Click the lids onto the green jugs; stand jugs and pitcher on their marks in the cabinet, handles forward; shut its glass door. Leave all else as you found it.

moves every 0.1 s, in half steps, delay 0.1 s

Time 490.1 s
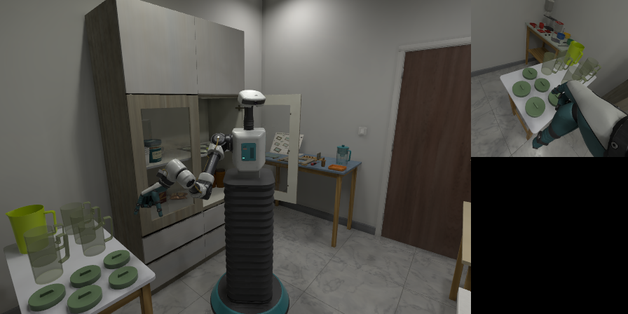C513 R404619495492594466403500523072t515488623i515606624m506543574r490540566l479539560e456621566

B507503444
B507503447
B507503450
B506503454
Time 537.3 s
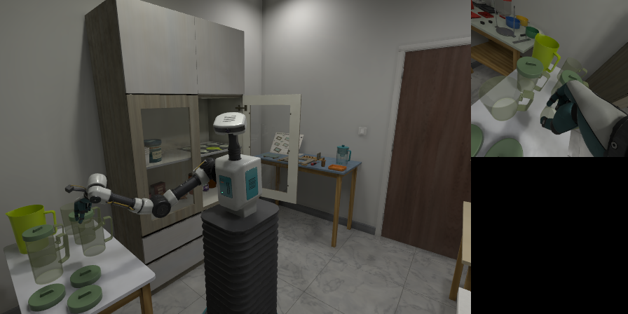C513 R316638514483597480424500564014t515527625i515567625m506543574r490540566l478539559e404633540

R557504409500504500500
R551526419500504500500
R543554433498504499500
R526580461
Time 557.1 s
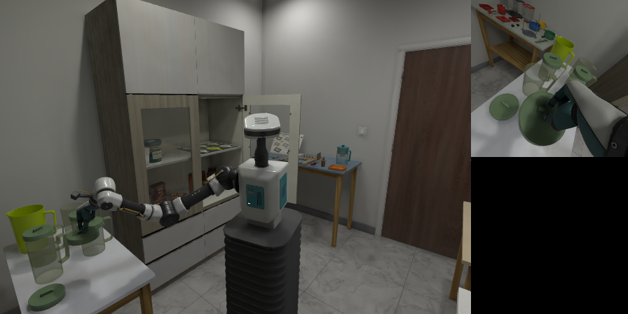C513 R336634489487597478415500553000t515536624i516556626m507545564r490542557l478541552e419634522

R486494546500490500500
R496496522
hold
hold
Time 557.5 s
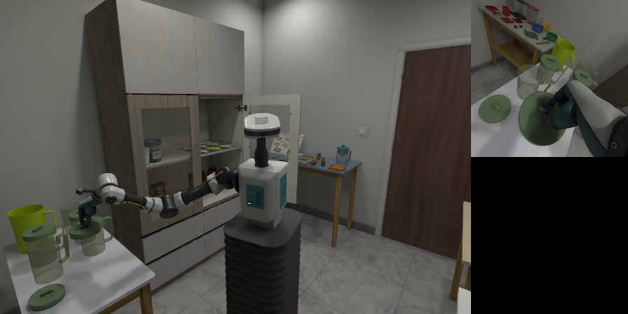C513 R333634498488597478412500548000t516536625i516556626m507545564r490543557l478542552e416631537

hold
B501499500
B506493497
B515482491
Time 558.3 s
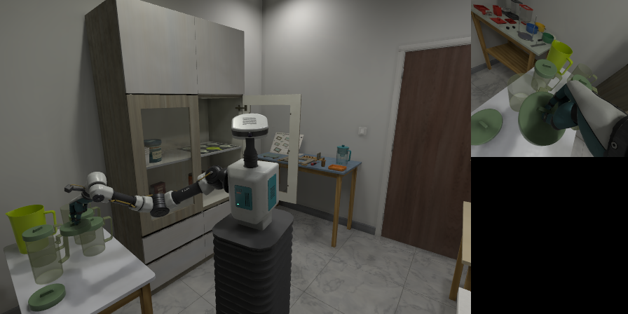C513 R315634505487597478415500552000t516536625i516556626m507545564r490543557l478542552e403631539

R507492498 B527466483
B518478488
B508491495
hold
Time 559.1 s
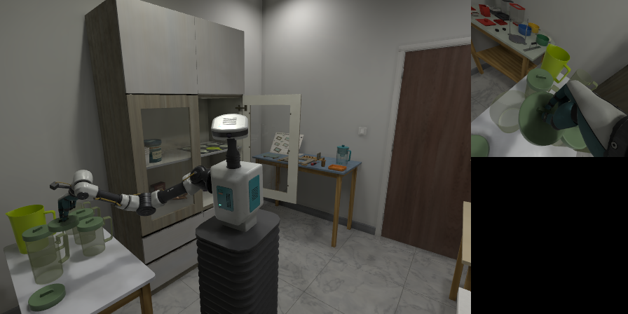C513 R300633512486597479417500556000t516536625i516556626m507545564r490543557l478542552e385631543

hold
hold
hold
hold
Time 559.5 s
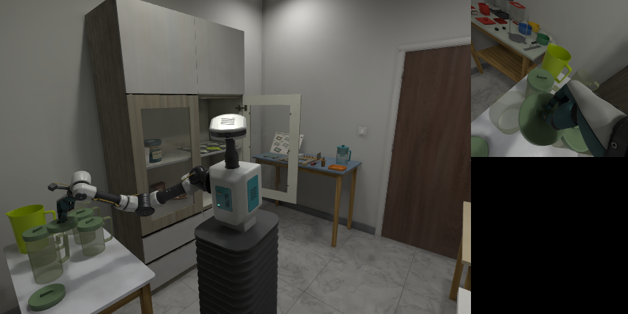C513 R298634512486597479417500556000t516536625i516556626m507545564r490543557l478542552e385632543

hold
R491500484
R477504465497500501500
R466506446t502510497i501490497
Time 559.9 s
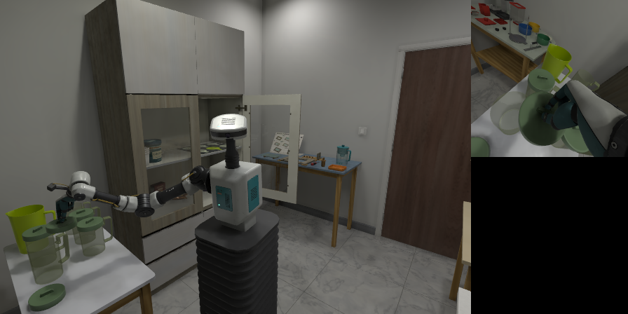C513 R297635510486597478417501556000t516536625i516556626m507545564r490543557l478542552e385632541

R460508437497500503500m500500499
R459510434t503512496i502488496r500501499l500500499
R466514444499500504500t502514496i502486495
R480522464t502515495i503485494
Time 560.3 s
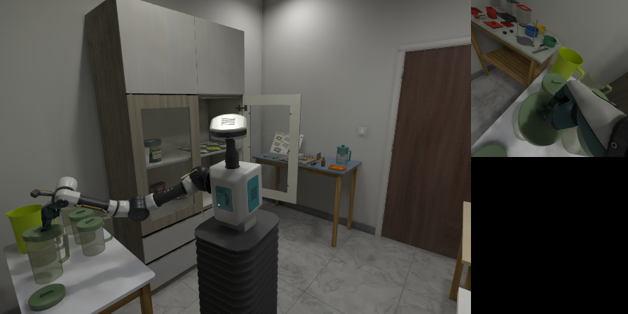C513 R288637497486596476417501556000t516536625i516556626m507545563r490543557l478542551e385627522

R492532486t502517494i503483493
R500532500t502515495i503485494
R504528501t501510497i501490497
R504522500t501509497i501491497
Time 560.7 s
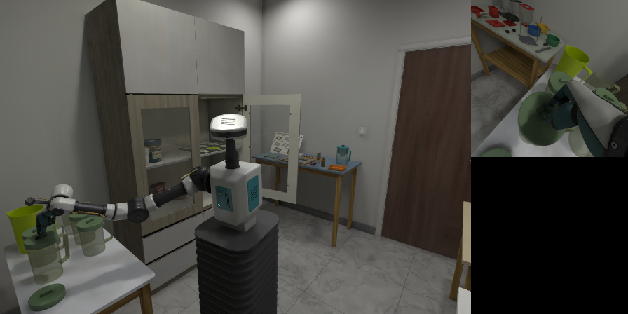C513 R286644494485596476417500556000t516536625i517555626m507545563r490543556l478542551e386627517

R504522500499500502500
R504520501
R504518501
R504508501
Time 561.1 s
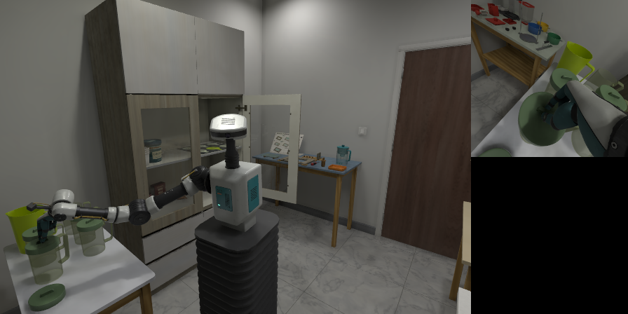C513 R286649494484596476417500556000t516535625i516556626m507545563r490543556l478542551e387630519

hold
R504498501
hold
Rt501512496i502489496
R504504501t501513496i502488496
R504510501t501515495i503486495
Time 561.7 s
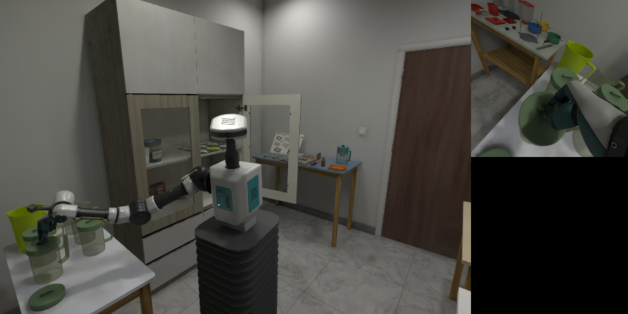C513 R286650494484596476417500556000t516535625i516555626m507545563r490543556l478542551e387630519

R504514501t501516495i503484494
R502520501t501518494i503483493
R502526501t500519493i502482492
R503532499
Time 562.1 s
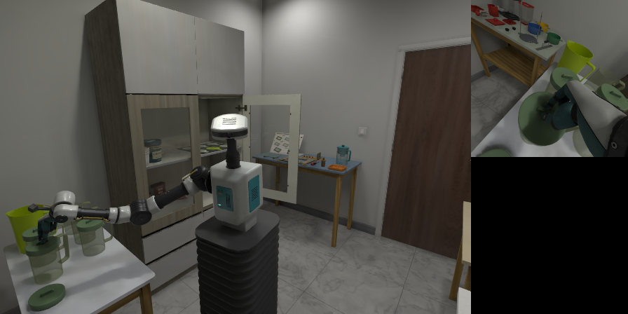C513 R286650494483595476417499556000t518536625i518555626m507545563r490543556l478542551e387631519

R501536498i502482492
R503540499
R503542499
R499542497
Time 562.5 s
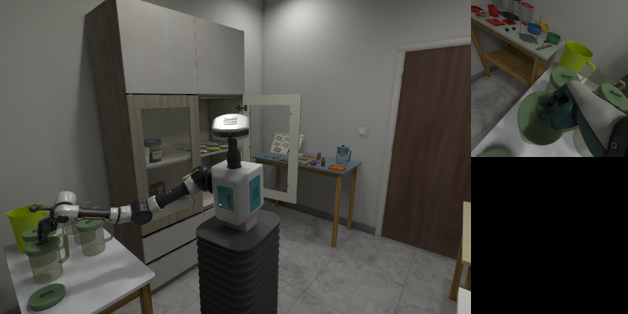C513 R287651494482595475417499556000t520536624i522555626m507545563r490543556l478542551e387631520

R498542495
hold
hold
R498532495t498509497i497490496
R498522495t501500500i500499500
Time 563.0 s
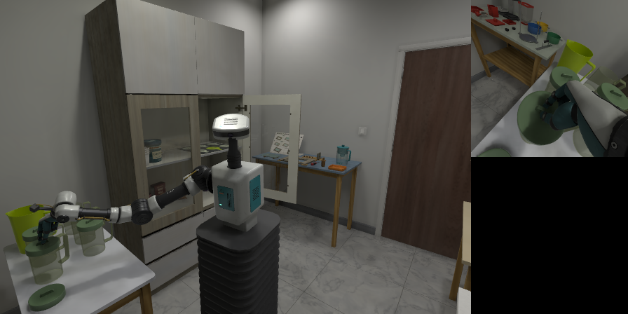C513 R287651494483595475417500556000t520536624i522555626m507545563r490543556l478542551e387631520

R500512496t500498500i501502500
R501500496t501496500i502505500
R502482494t498491500i500512500m500499503r500499502l500499501
R505460493t496490500i497512500m500500506r500498506l501497503
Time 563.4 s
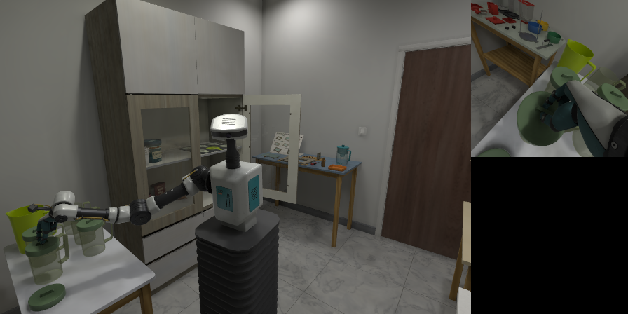C513 R286651494484596476417501556004t520532624i523558626m507545563r490543556l478542551e387630519

R514432486500502500500t496494500i496507500m500499507r500499504l501498505
R525422475500504500500t497500500i495501500m500500506r500497504l501499503
R541444451502506501500m500500505r500498504l500500502
R553474431503508499500t499502500i497499499r500499504l500500502
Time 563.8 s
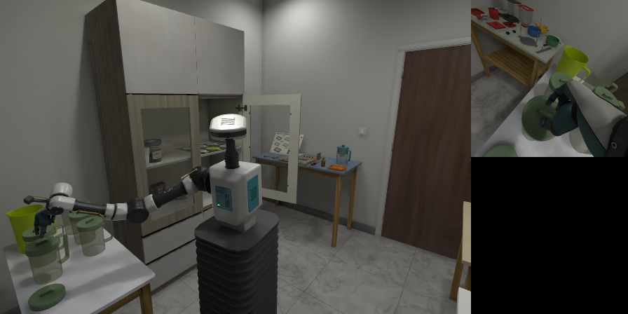C513 R288639490484596476418500557015t516526624i518567626m507544571r490540562l478539555e386626515

R559494416503510499500r500501503
R559496416503512499500m500500501l501500502
R561500416503512499500r500500501l501500502
R559508420501510498500
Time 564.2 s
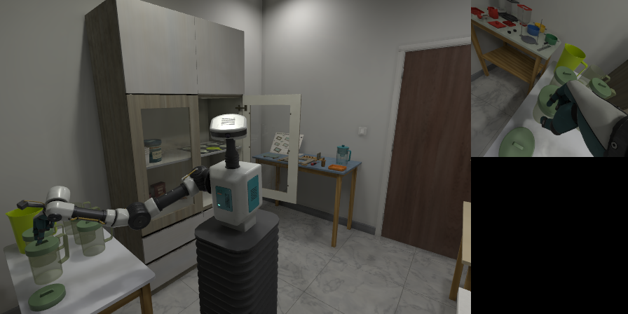C513 R300638473483596479423500563013t515527624i516566625m507544574r490540566l479539558e391627503

R547534435501508498500l500500501
R536564452501506498500l500500501
R520582476
R509578493
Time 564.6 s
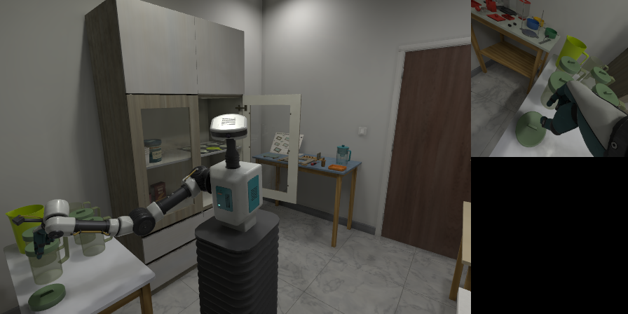C513 R309647461483597481426500568013t515527624i516566625m507544574r490540566l478539559e398629494

R504560501
R504540501
R502518501
hold
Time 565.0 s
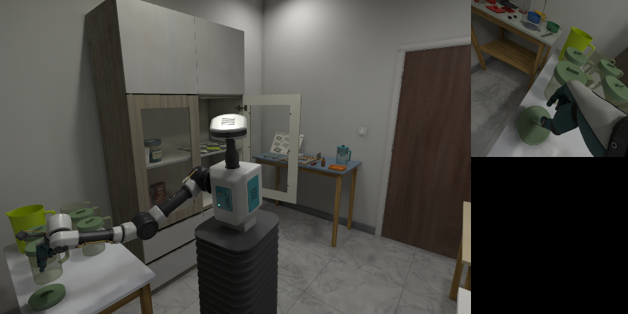C513 R309660460483597481426500568013t515527624i516566625m507544574r490540566l478539559e401635495

hold
hold
R504512501500502500500
R504532501
R504558501500504500500
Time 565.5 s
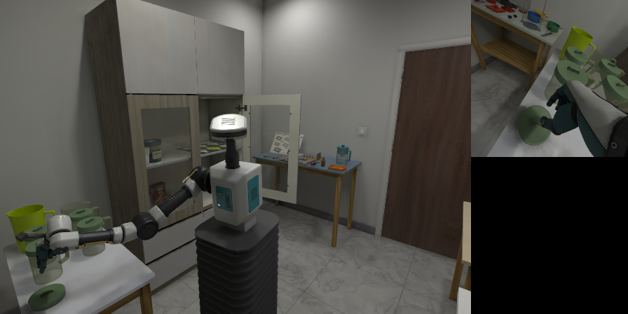C513 R309661460483597481427500568013t515527624i516566625m507544574r490540566l478539559e401635496

R503570503499504502500
R503576503499504502500
R502570501
R504556500
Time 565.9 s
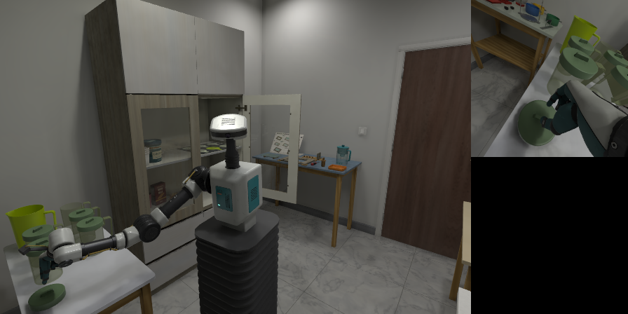C513 R308675461482597481428500570013t515527624i516566625m507544574r490540566l479539559e403639497

R504540501
R504528501
R502522501
R504510501
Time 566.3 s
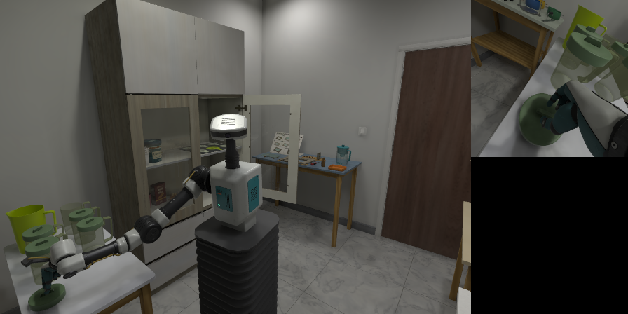C513 R308685461482597481429500570013t515527624i516566625m507544574r490540566l479539559e404640496

hold
R504496501
Rt500505500i500497500
hold
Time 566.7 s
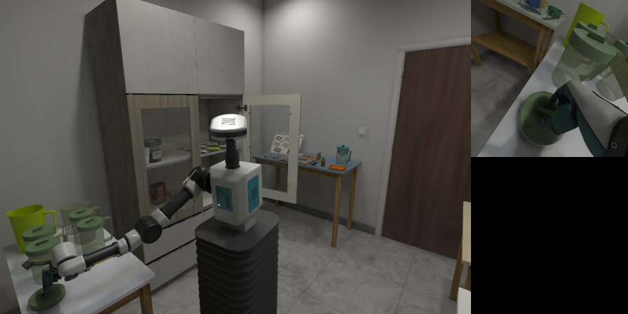C513 R309687461482597481429500570013t515527624i516566625m507544574r490540566l479539559e404640496

Rt500505500i500497500
Rt500505500i500496500
hold
Rt499505500i500496500
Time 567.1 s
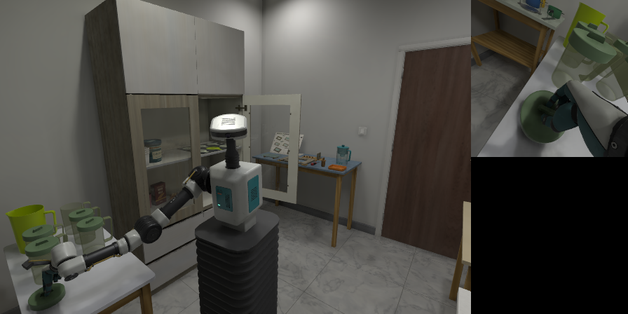C513 R309687461482597481429500570006t516532625i516563625m507544574r490540566l479539559e404640496

Rt499505500i499501500
Rt499505500
Rt500505500i500502500
Rt500506500
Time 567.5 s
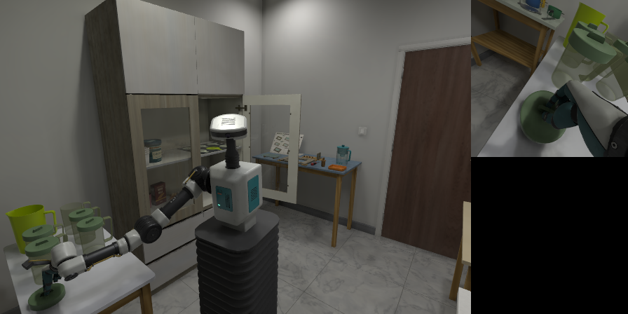C513 R308687461482596481429500570001t515537625i515562625m507544574r490540566l479539559e404640496

Rt500505498i501494499
Rt501508496i502489497m500500497r500500497l501500497
Rt501508496i502488497
Rt501508497i501492498m500500497r500500497
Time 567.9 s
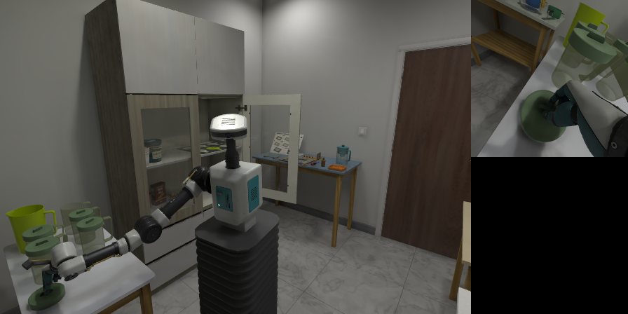C513 R308687461482597481429500570000t515541624i516562625m507544573r490540565l479539559e404640496

Rm500500497r500500497l501501497
Rm500500497
Rm500500497r500500497l500500498
R502492501m500500497r500500497l500500498
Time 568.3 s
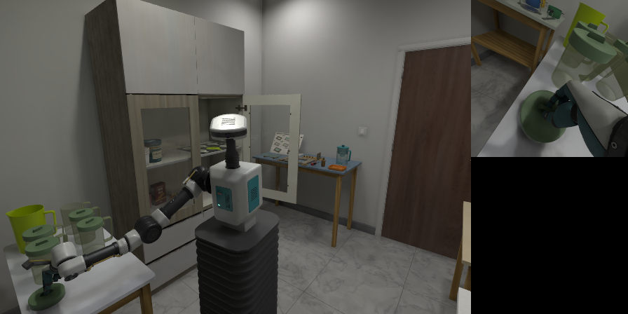C513 R308687461482597481429500570000t515540624i516561625m507544569r490540561l479540555e404640496

R502474501
R504450501m500500497r500501498l500501498
R504420501
R504402501
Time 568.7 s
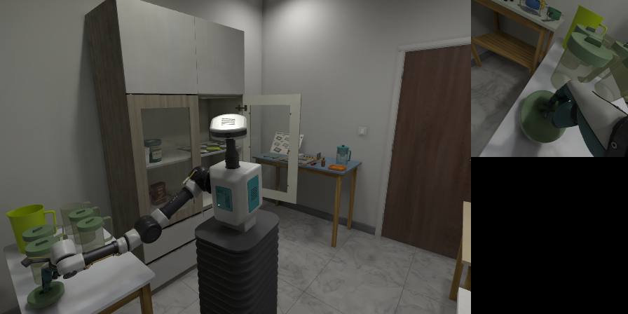C513 R308683461482596481429500570000t515540624i516561625m507544566r490540558l479540553e404640496

R502390501m500501499r500501499l500501499
R504390501
R503386503
R502388507503496499500r499502499
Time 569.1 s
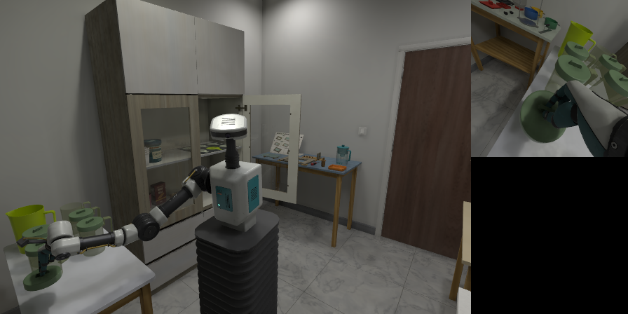C513 R308662461482596481429500570000t515540624i516561625m507545564r490541557l478541551e401636496

R501390520500488500500
R500398532500480500500
R500422549500472500500
R497448561500466500500
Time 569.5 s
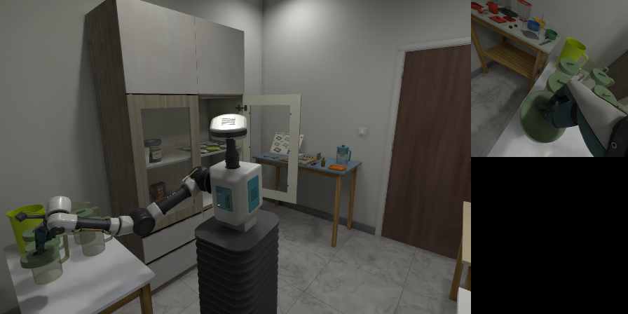C513 R308641464483597480423500564000t515540624i516561625m507545564r490543556l478541551e397630496

R495474567500464500500
R497488563500464500500
R498494559500464500500
R500496556500466500500
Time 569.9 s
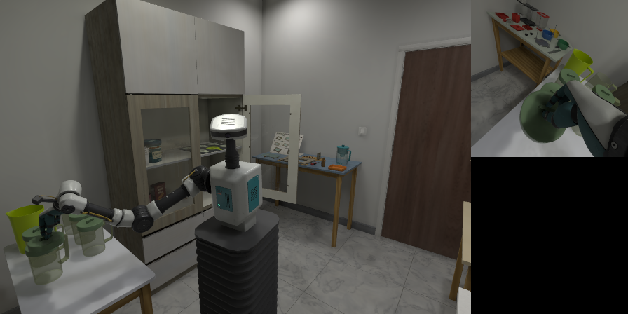C513 R307634477489597477410500543000t515540624i516561625m507545564r490543556l478541551e392634512

R500496543500474500500
R502494529500482500500
R502494512
R502496505i501492498
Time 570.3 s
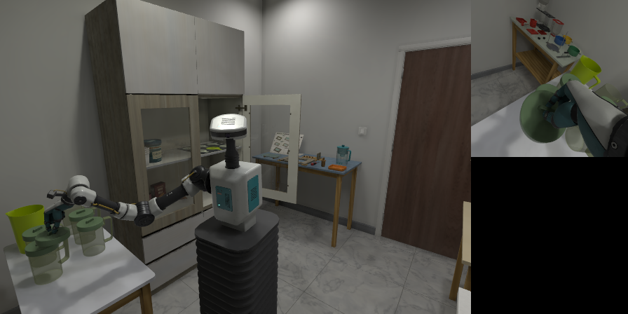C513 R307634486494597475403500525000t515540624i516561625m507545564r490543556l478541551e388636528

hold
Rt502508498
B500499499
B496495492
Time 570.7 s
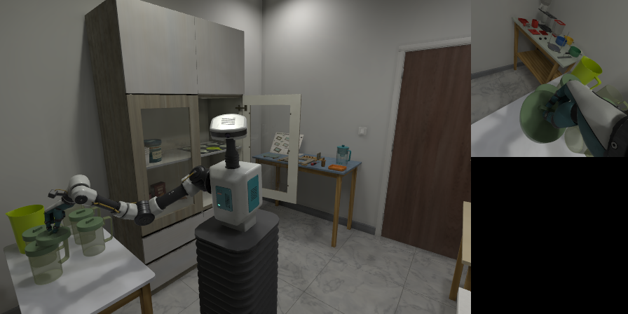C513 R307634486494597475403500524000t515540624i516561626m507545564r490543556l478541551e388636529

B491487481
B485479470
B483475466
B484477468
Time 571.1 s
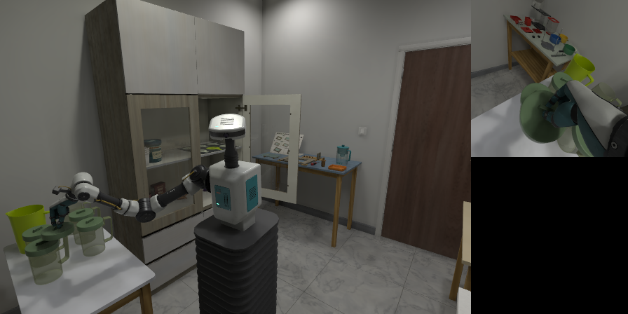C513 R304634500493597476404500529000t516540625i516561626m507545564r490543556l478541551e386636540

B489484478
B495492490
Rt500507497 B499494496
B501488493
